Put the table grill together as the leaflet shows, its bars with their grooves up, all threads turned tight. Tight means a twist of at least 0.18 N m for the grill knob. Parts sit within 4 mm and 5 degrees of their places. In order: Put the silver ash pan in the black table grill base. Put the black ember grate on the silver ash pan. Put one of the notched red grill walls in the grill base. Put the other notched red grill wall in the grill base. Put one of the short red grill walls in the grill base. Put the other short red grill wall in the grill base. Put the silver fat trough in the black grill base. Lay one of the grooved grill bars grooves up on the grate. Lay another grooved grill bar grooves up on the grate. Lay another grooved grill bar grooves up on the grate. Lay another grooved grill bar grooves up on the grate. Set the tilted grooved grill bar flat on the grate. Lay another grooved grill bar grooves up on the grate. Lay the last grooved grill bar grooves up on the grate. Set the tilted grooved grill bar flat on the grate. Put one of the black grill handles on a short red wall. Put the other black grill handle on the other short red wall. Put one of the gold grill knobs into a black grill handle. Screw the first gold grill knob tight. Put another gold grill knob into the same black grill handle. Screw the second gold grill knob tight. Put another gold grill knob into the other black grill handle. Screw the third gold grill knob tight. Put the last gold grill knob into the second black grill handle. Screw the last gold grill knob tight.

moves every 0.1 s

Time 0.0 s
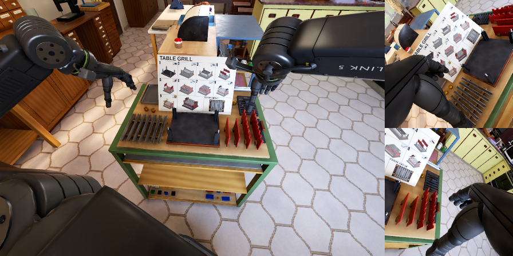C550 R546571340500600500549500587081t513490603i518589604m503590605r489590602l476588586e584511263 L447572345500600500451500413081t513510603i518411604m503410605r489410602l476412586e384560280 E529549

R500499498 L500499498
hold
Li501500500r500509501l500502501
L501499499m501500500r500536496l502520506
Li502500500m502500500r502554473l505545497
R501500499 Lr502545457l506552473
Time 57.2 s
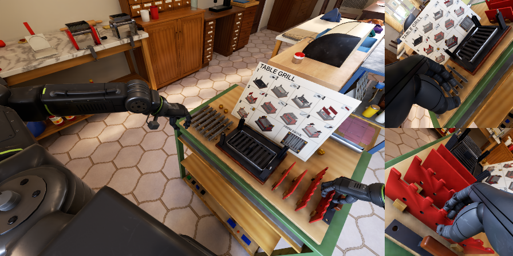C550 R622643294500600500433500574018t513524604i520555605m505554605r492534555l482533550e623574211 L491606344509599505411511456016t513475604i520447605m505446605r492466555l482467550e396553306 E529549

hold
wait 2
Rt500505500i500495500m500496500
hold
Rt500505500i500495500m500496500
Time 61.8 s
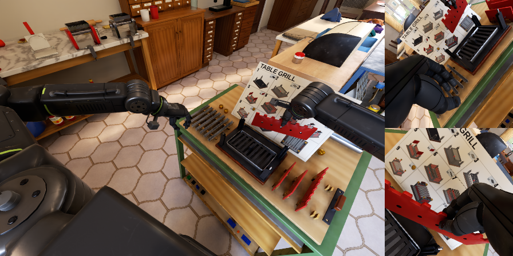C550 R585606351500600500557500582000t512532605i520542606m506546605r491536547l482535542e603558261 L491606344509599505411510456016t513475604i520447605m505446605r492466555l482467550e396553306 E529549

R480506529500521499500e453482540
R485518523501517499500e459494530
R492527514e470506521
R497528504
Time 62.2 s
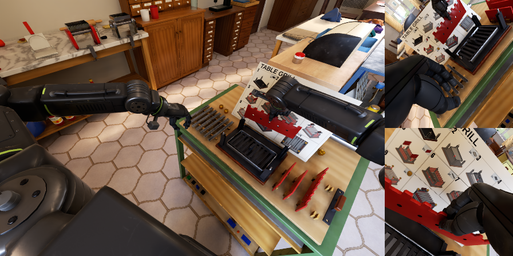C550 R580611360501600500573500568000t513532605i520543606m506546605r491536547l482535542e590554272 L491606344509599505411511456016t513475604i520447605m505446605r492466555l482467550e397553306 E529549

R500518499500501500500
Rt506517494
hold
hold
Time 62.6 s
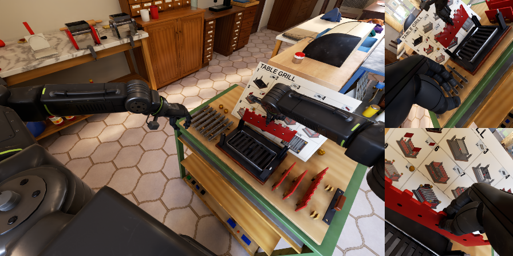C550 R579616360500600500574500567000t513532605i520543606m506546605r491536547l482535542e588557273 L491606344509599505411511456016t513475604i520447605m505446605r492466555l482467550e396553306 E529549

hold
hold
R501498498
R502498498
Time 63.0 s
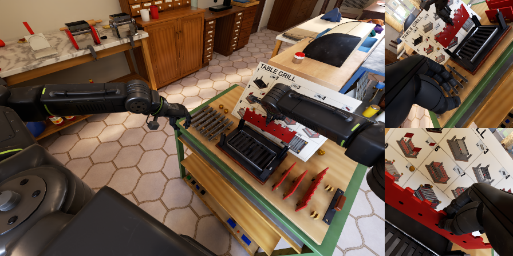C550 R579616360501600500574500567000t514532605i521543606m506545605r491536547l482535542e588557273 L491606344509599505411511456016t513475604i520447605m505446605r492466555l482467550e396553306 E529549

hold
R501498498
hold
hold
R500498498500503500500
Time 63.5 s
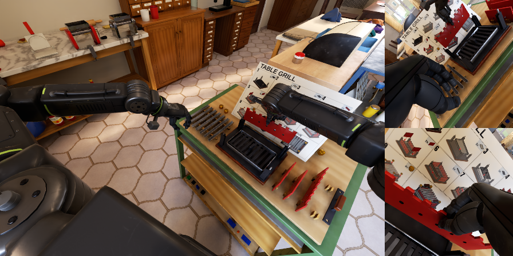C550 R580616360501600500574500567000t514532605i521544606m506545605r491536547l482535542e589557273 L491606344509599505411511456016t513475604i520447605m505446605r492466555l482467550e396553306 E529549

R500499497500505501500t504516493
R500499497500507501500
R501500497500507501500
hold
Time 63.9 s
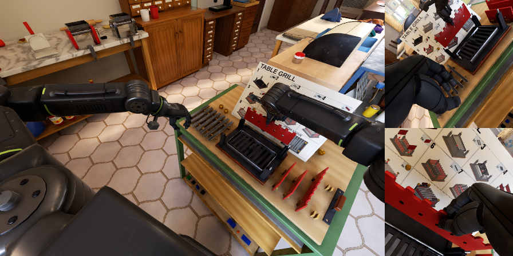C550 R580616360500600500578500562000t514532605i521544606m506545604r491536547l482535542e587557274 L491606344509599505411511456016t513475604i520447605m505446605r492466555l482467550e396553306 E529549

R501499498500503500500
hold
hold
hold
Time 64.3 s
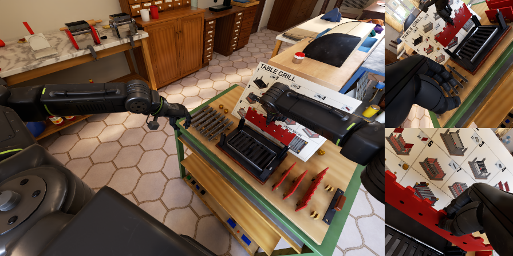C550 R580616360500600500580501560000t514532605i521544606m506545604r491536547l482535542e587557274 L491606344509599505411511456016t513475604i520447605m505446605r492466555l482467550e396553306 E529549

R499498499499498498500
R498499499498497496500
R498500499
R499502499
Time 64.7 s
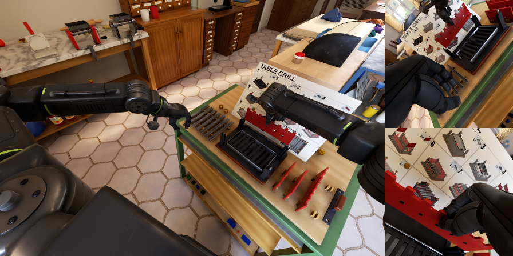C550 R580617360503600498579499562000t514532605i521544606m506545604r491536547l482535542e585557275 L491606344509599505411511456016t513475604i520447605m505446605r492466555l482467550e396553306 E529549

R500503498t503516494i498495498m499494498
R501503498
R501503498
R500502499
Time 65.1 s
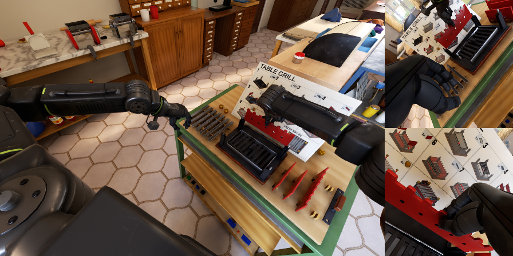C550 R580618360503600498579499562000t513532605i520544606m505545605r491536547l482535542e585558275 L491606344509599505411511456016t513475604i520447605m505446605r492466555l482467550e396553306 E529549

R498502500
R498501500
R499501499501500500500
R500501498502500501500
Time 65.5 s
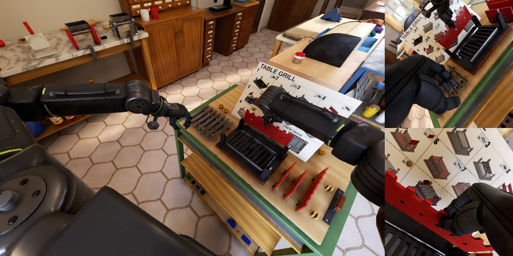C550 R579619360503600498579499562000t513532605i520544606m505545605r491536547l482535542e584559275 L491606344509599505411511456016t513475604i520447605m505446605r492466555l482467550e396553306 E529549

R501501497503500502500
R502502496503500502500
R502501497502500502500
hold
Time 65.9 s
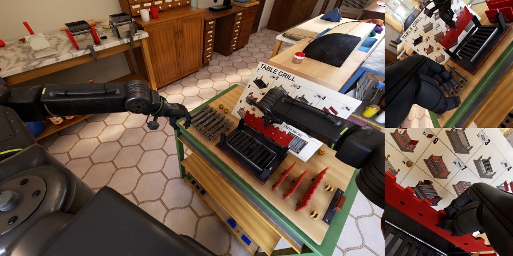C550 R579621360501600501579498562000t513532605i520544606m505545605r491536547l482535542e586560274 L491606344509599505411511456016t513475604i520447605m505446605r492466555l482467550e396553306 E529549

hold
hold
R501492498
R501487498
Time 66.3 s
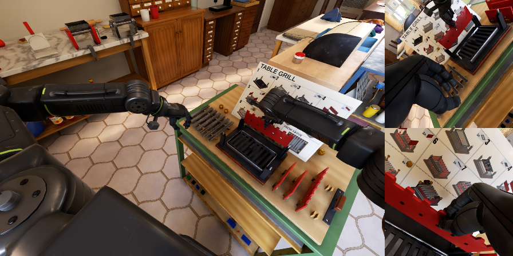C550 R580620360501600501579499562000t513532605i520544606m505545605r491536547l482535542e587560274 L491606344509599505411511456016t513475604i520447605m505446605r492466555l482467550e396553306 E529549

R500482498
R500482498
R500486498
Rt502516494i499495498m499495497
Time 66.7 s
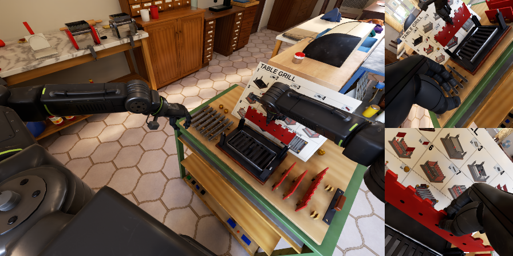C550 R580615360501600501579499562000t513532605i520544606m505545605r491536547l482535542e588557274 L491606344510599505411511456016t513475604i520447605m505446605r492466555l482467550e396553306 E529549

hold
hold
R501502499502499501500
R502505499503498503500
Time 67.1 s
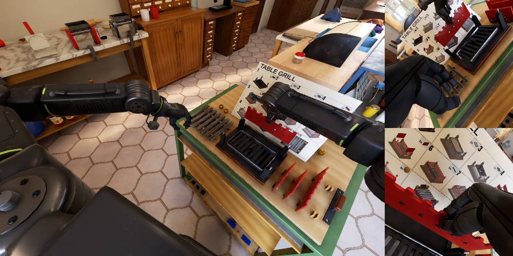C550 R580615360500600502578499562000t512532605i520543606m505545605r491536547l482535542e588557273 L491606344510599505411511456016t513475604i520447605m505446605r492466555l482467550e397553306 E529549

R502506499
R501505498
R500504498
R500503498
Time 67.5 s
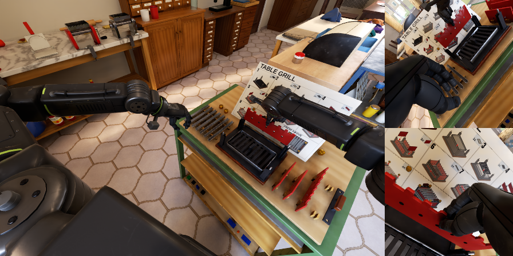C550 R580618360498600503577499563000t512532605i520543606m505545605r491536547l482535542e589559273 L491606344509599505411511456016t513475604i520447605m505446605r492466555l482467550e396553306 E529549

R500503498
R501502498
R502502497
R502501496
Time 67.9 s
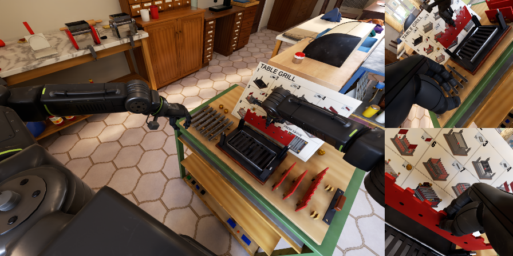C550 R580619360498600504577499563000t512532605i520543606m505545605r491536547l482535542e589560273 L491606344509599505411511456016t513475604i520447605m505446605r492466555l482467550e396553306 E529549

R501501497500500499500e497498503
R500502498499500498500
R500502499498500498500
R499503500498500498500
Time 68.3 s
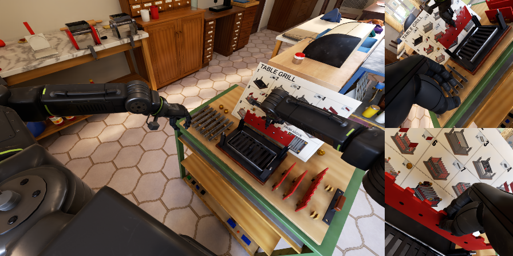C550 R580620360500600502577499563000t513532605i520543606m505545605r491536547l482535542e589559273 L491606344510599505411511456016t513475604i520447605m505446605r492466555l482467550e397553306 E529549

R500503500498500499500
hold
hold
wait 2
R500499498
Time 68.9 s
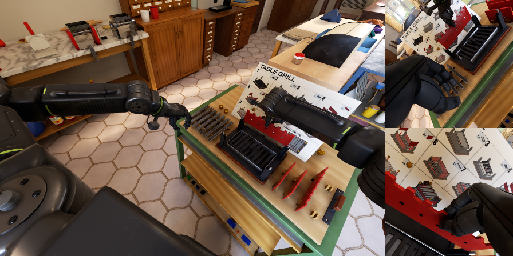C550 R580620360501600501577499563000t512532605i520543606m505545605r491536547l482535542e587560274 L491606344510599505411511456016t513475604i520447605m505446605r492466555l482467550e397553306 E529549

R500496498
R500492499
R500490499
hold
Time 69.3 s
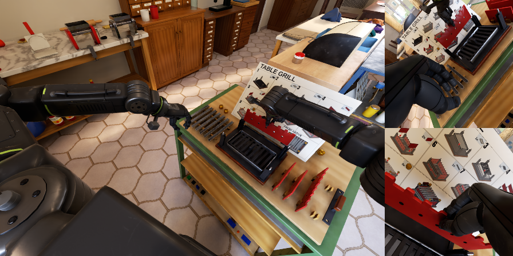C550 R580618360501600501577499563000t512532605i520543606m505545605r491536547l482535542e587559274 L491606344509599505411510456016t513475604i520447605m505446605r492466555l482467550e396553306 E529549

R499494497
hold
hold
hold
R501497498502502501500
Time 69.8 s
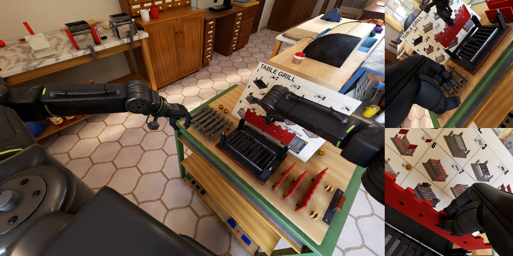C550 R580618360501600501577499563000t512532605i520543606m505545605r491536547l482535542e587558274 L491606344509599505411511456016t513475604i520447605m505446605r492466555l482467550e396553306 E529549

R501496498503504503500
R501497498503504503500
R501501498
R500503498
